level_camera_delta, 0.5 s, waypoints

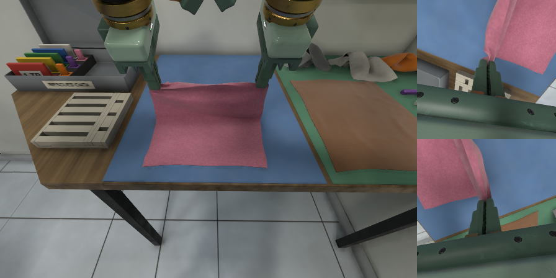R 105 179 313, 1 96 27, 2 -27 96, 2. L -106 181 309, -1 96 28, 2 28 -96, 3. Base. Head 0 49. Camera 294, 0 75 66, 100 0 0

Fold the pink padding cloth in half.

R499517455511478501503 L497518456511522499502 B500500500 E500500
